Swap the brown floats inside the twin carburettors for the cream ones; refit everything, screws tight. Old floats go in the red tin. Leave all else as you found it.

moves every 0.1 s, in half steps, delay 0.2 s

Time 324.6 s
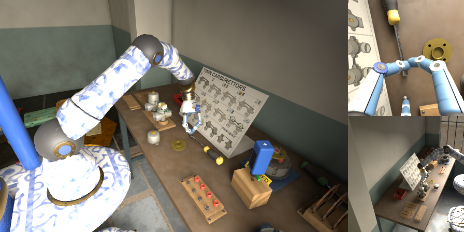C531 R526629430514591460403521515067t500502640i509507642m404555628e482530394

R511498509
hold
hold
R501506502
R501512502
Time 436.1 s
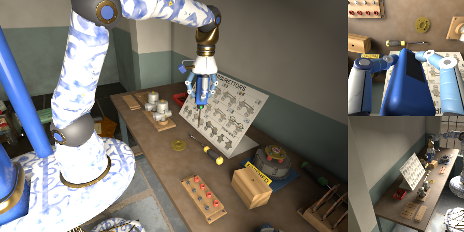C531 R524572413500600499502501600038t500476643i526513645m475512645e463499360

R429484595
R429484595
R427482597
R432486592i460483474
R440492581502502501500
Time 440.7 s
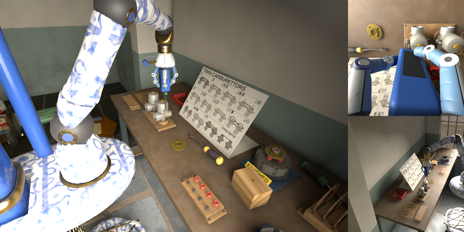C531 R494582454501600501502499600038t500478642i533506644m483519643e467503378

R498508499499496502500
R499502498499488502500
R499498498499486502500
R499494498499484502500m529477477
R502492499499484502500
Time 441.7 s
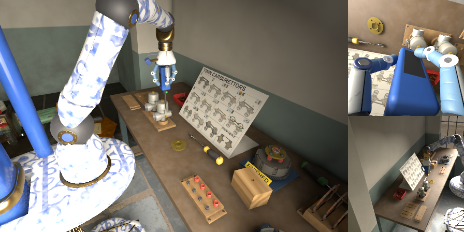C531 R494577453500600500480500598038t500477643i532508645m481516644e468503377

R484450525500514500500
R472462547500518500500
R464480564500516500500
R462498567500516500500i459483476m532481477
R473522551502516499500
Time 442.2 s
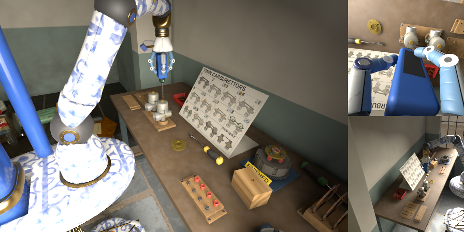C531 R488567462500600500492500600038t500477643i532507644m482516644e467504384

R485540529502514499500e512514522
R493540510502510499500
R499534502500506500500
R500518500
Ri459483475m531482477
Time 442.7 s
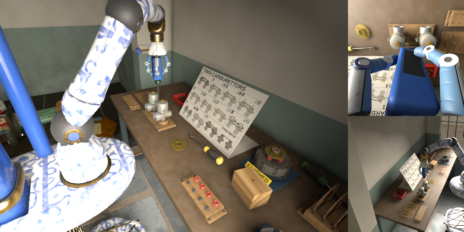C531 R484576470500600499503501600038t500477643i533506644m483517644e469507390

hold
hold
R502506499
R506516498t500523487i456486475m528480479
R504520499m526480480
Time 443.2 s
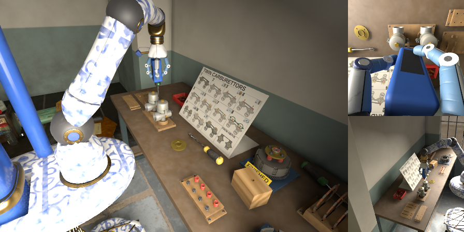C531 R484577470500600500503500600038t500477643i535503644m486519642e470508391

R502518499
R500516500
R499518498i454488475m525479481
R502518499
Rt500521489i453491475m523474480
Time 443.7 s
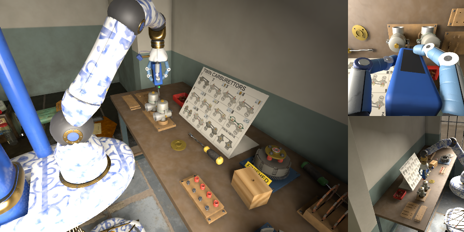C531 R485581470500600500503500600038t500478642i536502644m487520642e471508391

R501518504
hold
R503518503502500499500
R505516503
hold
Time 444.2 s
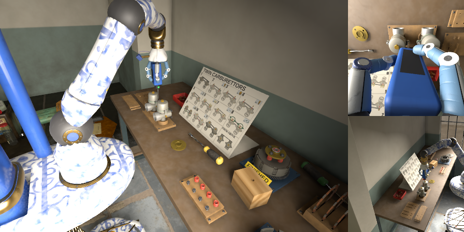C531 R484581470499600500503500600038t500477642i535502644m487518642e471508391

R502516501
hold
R503518503
hold
hold
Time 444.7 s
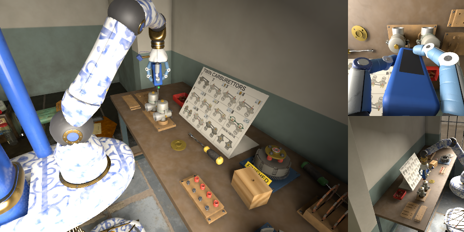C531 R485581470499600500503500600038t500477642i535503644m486517642e471508391

hold
hold
hold
R502516501
hold
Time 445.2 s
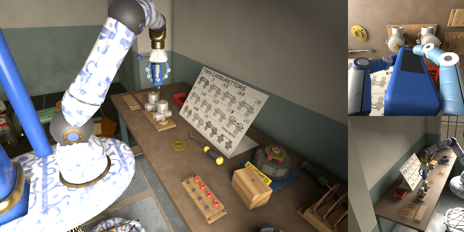C531 R485581470500600500503500600038t500477642i535502644m486517642e471508390

hold
R502516501
hold
hold
hold
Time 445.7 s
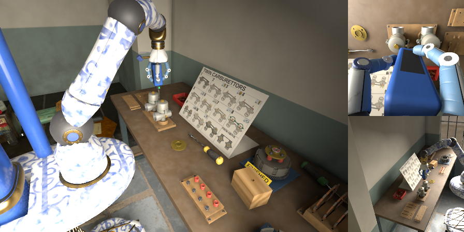C531 R485581470500600500503500600038t500477642i535503644m486517642e471508391

hold
hold
hold
hold
hold
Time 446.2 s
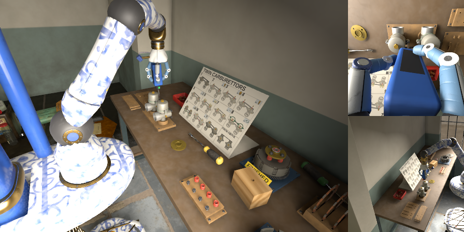C531 R485581470500600500503500600038t500477642i535503644m486517642e471508391

hold
hold
hold
hold
hold
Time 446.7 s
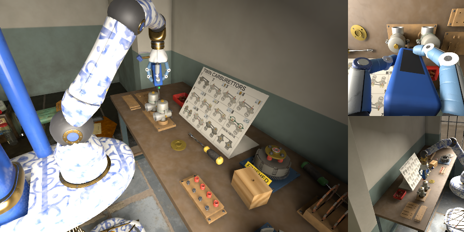C531 R485581470500600501503499600038t500477642i535503644m486517642e471508390

hold
hold
hold
hold
hold
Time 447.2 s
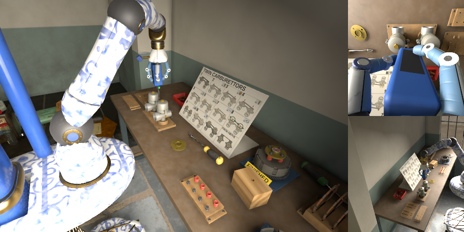C531 R485581470500600501503499600038t500477642i535503644m486517642e471508390

hold
R502506499
R502498499
R501488502
R498478501i455490476m527478479
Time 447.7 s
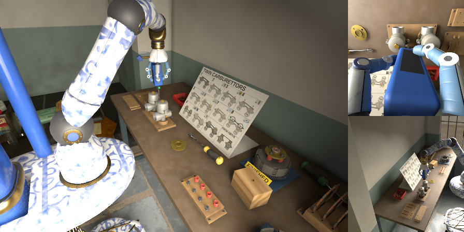C531 R485581470500600500503500600038t500476642i534504644m484516642e471508390

R498474499i457488476m529479477
R499478498
R500488500i458486476m531480476
hold
hold
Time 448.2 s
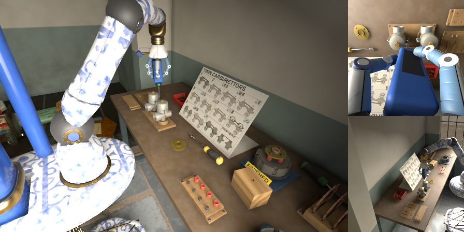C531 R485577470500600500503500600038t500476643i533505644m482515643e469507390

hold
R500508500
R498518501i458486476m531481476
R498520501
R499518498
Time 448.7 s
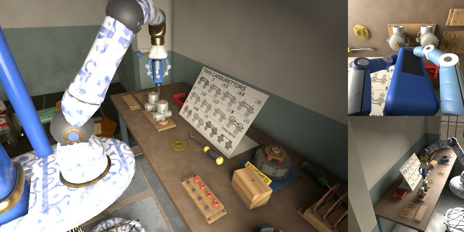C531 R485579470500600500503500600038t500476643i533505644m483516643e470508390

R499516498
R500516500
R500512500i458485476
hold
hold
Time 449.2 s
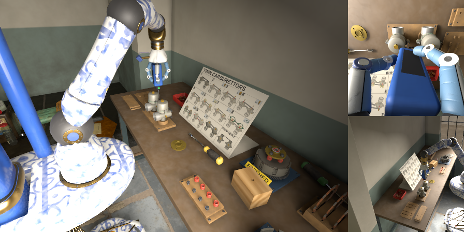C531 R484582470500600500503500600038t500477642i534503644m485517642e470508391

Ri455489476m526478479
hold
Ri453491476m523477480
hold
R501510502t500521490i453492476m522475480
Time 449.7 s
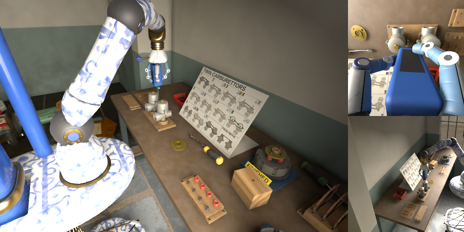C531 R484582470500600500503500600038t500478642i536500643m489520641e470508391

R500516500
R500518500
Ri452494476m520473481
hold
hold
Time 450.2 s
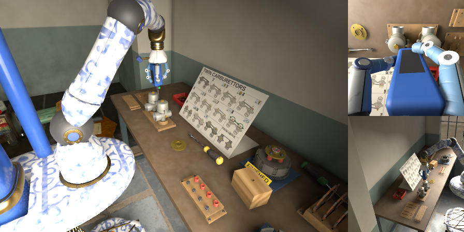C531 R485582470501600499501501600039t500479641i537498643m492522641e470508391

R500518500
hold
hold
hold
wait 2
R501520502
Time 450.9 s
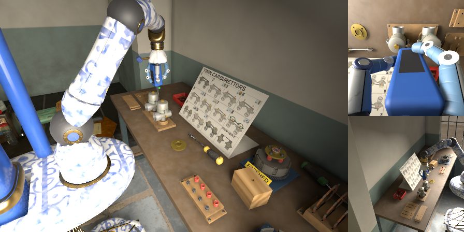C531 R485582470501600500501500600038t500479641i538498643m492522640e470508391

hold
hold
hold
hold
hold
R501510502501496502500
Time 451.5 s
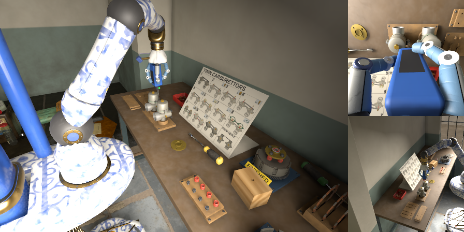C531 R485582470501600500502500600038t500479641i537498643m491521641e470508391

R501502502501488502500
R502498501501484502500e512506497
R502494501501484502500
R502492501502484501500t500522489m522476480
R498490501502484499500
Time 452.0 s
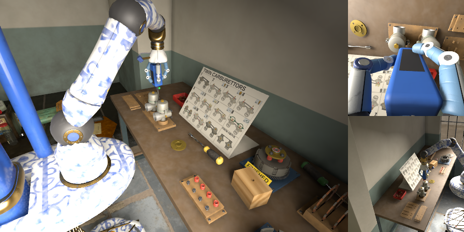C531 R485582470500600499491501600038t500477643i536501644m488518642e472509391

R498482501500486500500t500523488i455490476m526478478
R497474505500490500500
R493480512501504502500
R487488520501516502500i456488477m528479478
R483494530502524499500
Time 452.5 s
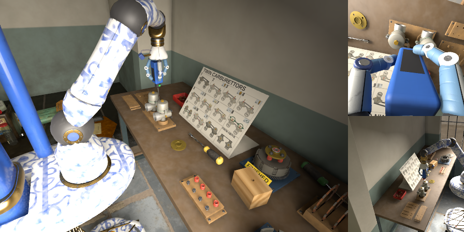C531 R484578471500600500482500598038t500477643i535502644m486518643e472509391

R482496532502526499500
R482494526500522500500i456487476m527479477
R488496518500516500500
R494498508
Rm527479478
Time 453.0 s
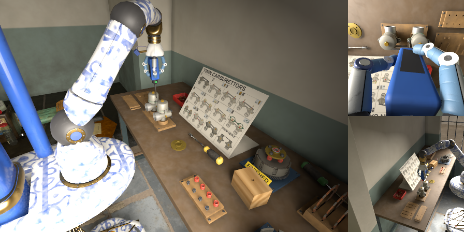C531 R480577479500600500502500600038t500478643i536501644m488520642e470511398

hold
R500498500i455488476m525479479
hold
R501508496t499520489m523479481
R502518491
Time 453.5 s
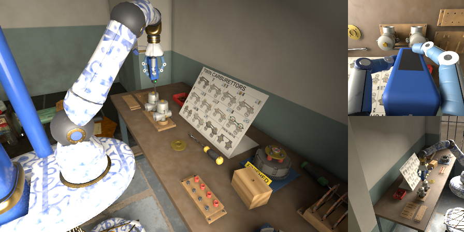C531 R480577479500600500503500600038t500479642i537499644m490521641e470511398

R502518491i455489477
R501518496
R499518498
R500520500
R503520503m520478484
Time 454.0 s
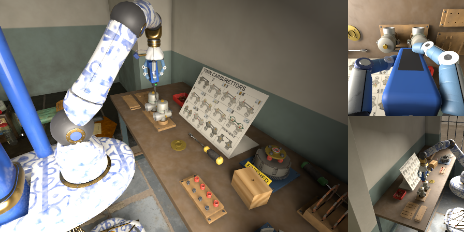C531 R480581477500600500503500600039t500479642i538498643m492522640e470511397

Ri450497476m516472484
hold
R499518504
hold
hold
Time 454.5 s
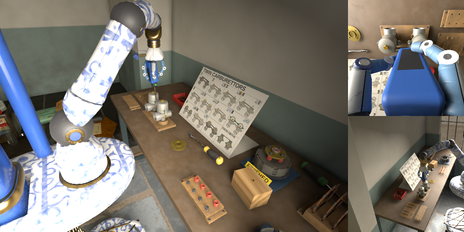C531 R480581477500600500503500600038t500479641i538496642m493521639e470511397

hold
hold
hold
R504518505
hold
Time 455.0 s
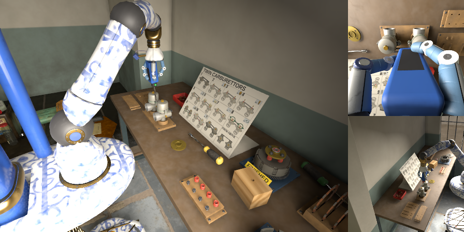C531 R479582477500600500503500600038t500479641i538497643m492521639e470511397

hold
hold
hold
hold
R501514502
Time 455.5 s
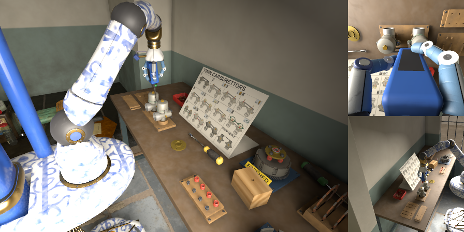C531 R480582477500600500503500600038t500479642i537498643m491520640e470511397

hold
hold
hold
hold
hold
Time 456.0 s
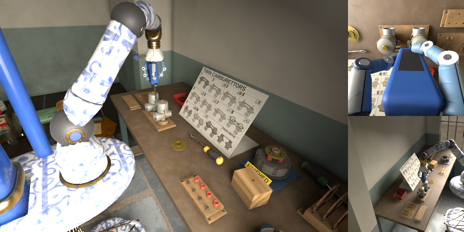C531 R480582477500600500503500600038t500479642i537498643m491520640e470511397

hold
hold
hold
R502512501
Rt500518491i451497477m517471483
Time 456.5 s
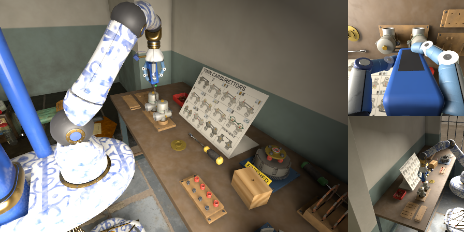C531 R480583478500600500502500600038t500480641i537497643m493523640e470511397

hold
Ri450498477m516469483
hold
R502508499501496502500
R502502499501490502500
R502498499501486502500
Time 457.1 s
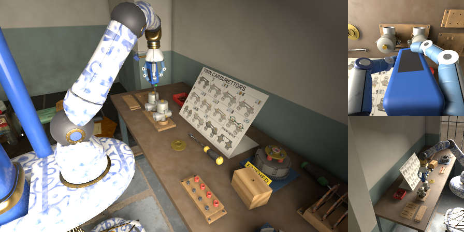C531 R480583478501600500499500600038t500480641i537496642m493522640e470511398

R502496499501484502500i450499476m516469482
R502494501501484502500
R502490499501486502500
R502480499500488500500i452496477m520473480e507502496
R501464498500490500500
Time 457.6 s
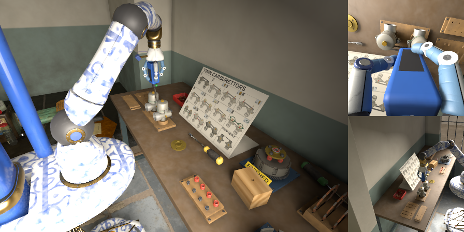C531 R480582478500600500484500599037t500478642i536500644m488519642e471512397

R499444496502500501500i455494477m522476480
R491434498501510502500t500520489i457493478m524478480
R482450524498514501500i459491478m526480480
R472464549500516500500
R464480564500518500500
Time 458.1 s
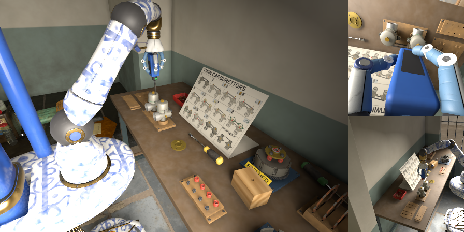C531 R479570480500600500485500599037t500477643i533502645m484517643e470512399

R462498567500518500500
R473524551500514500500
R483540530502512499500
R494540510502510499500i460490478m527481480
R499532502502508499500
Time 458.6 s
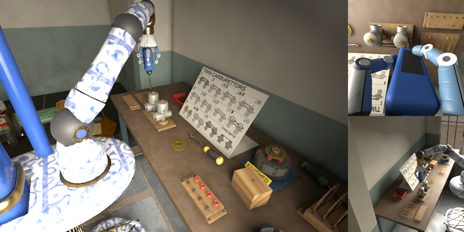C531 R471573494500600499500501600037t500477643i533502645m484517643e465519414

R502518499
hold
hold
hold
R499510502
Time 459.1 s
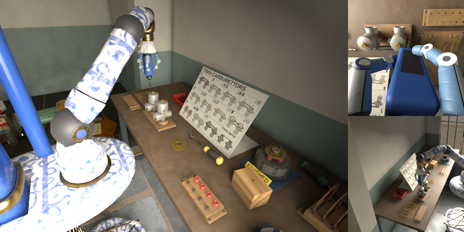C531 R471577494500600500503500600037t500477643i534502644m485518643e466519413

R497522503
R499526502
R500522500
R500518500
Ri459490478m527480480
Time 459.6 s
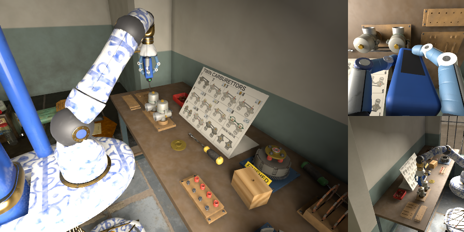C531 R470581495500600501503499600037t500478643i534501644m485518643e467520413

Rt500521489i455493477m525476480
hold
hold
R502516501
R502518501
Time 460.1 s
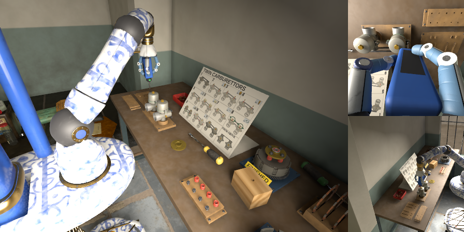C531 R470582495500600501503499600037t500478642i534500644m486518642e467520413

hold
hold
hold
R501518502
hold
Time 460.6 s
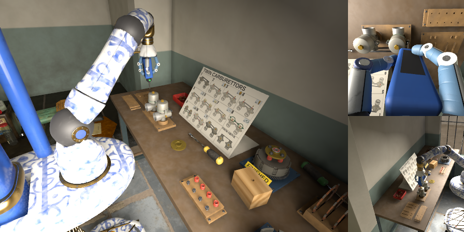C531 R470582495500600501503499600037t500478642i534500644m486518642e467520413

hold
hold
hold
R502518501
hold
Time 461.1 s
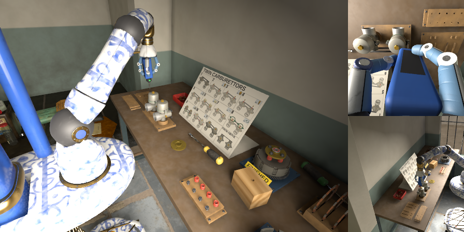C531 R470582495500600501503499600037t500478642i534501644m486518642e467520413

hold
hold
hold
hold
hold
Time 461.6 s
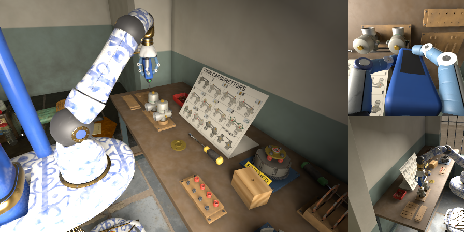C531 R470582495500600501503499600037t500478642i534501644m486518642e467520413

hold
Ri453495476m522473480
Ri452498476m518469481
hold
Ri451499477m517469482
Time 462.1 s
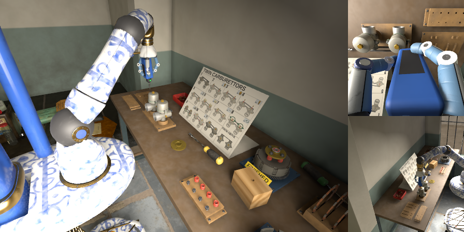C531 R471583495502600500502500600037t500480641i536497643m491522641e466520414

hold
Ri451500477m517468482
R501512502
R501508502499496502500i450501476m516467481e511510501
R501502502499488502500
R502498501501486502500
R502494499501486502500
R502492499501486502500
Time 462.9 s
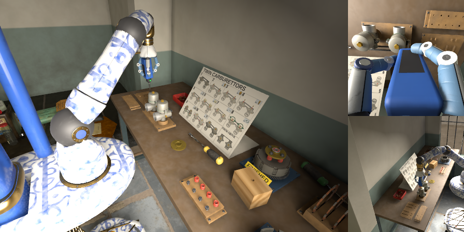C531 R471582495501600500494501600037t500478642i535498643m489519641e468521414

R502488501501486502500
R502476499501488502500
R499462498502494499500i453498476
R497438497502504499500t500521488i457493477m526478479
R499414490502516501500
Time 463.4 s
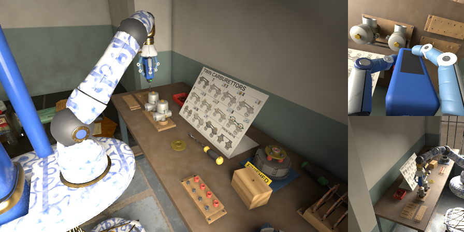C531 R471581496500600499480501598037t500477644i533502645m483516644e468522414

R513416472501526502500t500517491i463490480m529482480
R537450461499532502500i465488481m531483479
R561470435501534502500
R576484414501534502500
R582490407499534502500e523466419
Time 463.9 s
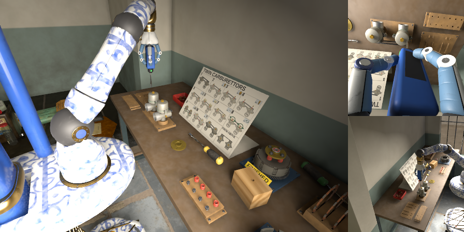C531 R476565489500600501499499600036t500478643i529506645m478514645e467515407

R585492410498534501500t500516492i466488481m531484479e518472424
R584492408498534501500e510476431
R582492408500534500500e503480437
R582492408501534502500
R582492408499534502500
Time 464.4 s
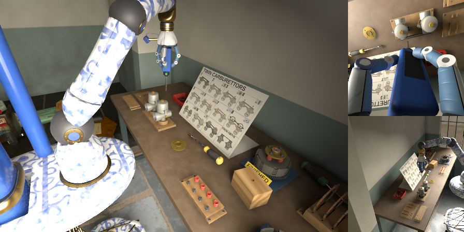C531 R499562464499600501531499595036t500478643i530505645m479515645e471507386

R582494407498534501500
R579498405498534501500
R575504402498534501500i465488480m531484479
R572508401498534501500
R568512400500536500500
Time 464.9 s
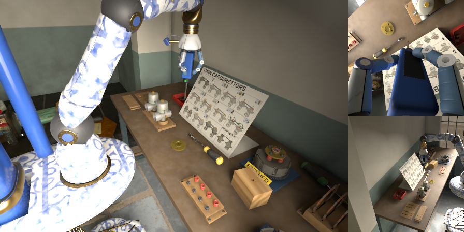C531 R522562439498600502560500580036t500478643i530505645m480515645e472504374

R565516397500536500500e510502460
R562520395498534501500e513506459
R560526394498534501500t500517491i463490480m528482480
R556530395498534501500
R553530394498534501500
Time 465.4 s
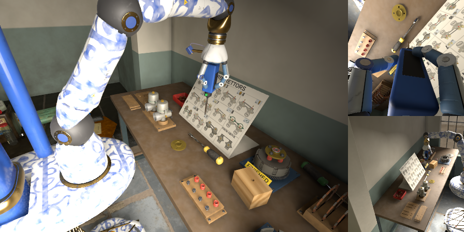C531 R540567411497600502583501556036t500478643i531503645m482516644e474505363

R551530392499534502500
R551532394501534502500
R553532394500534500500
R551532394498534501500i462491480m528481480
R549530401498532501500e534532466
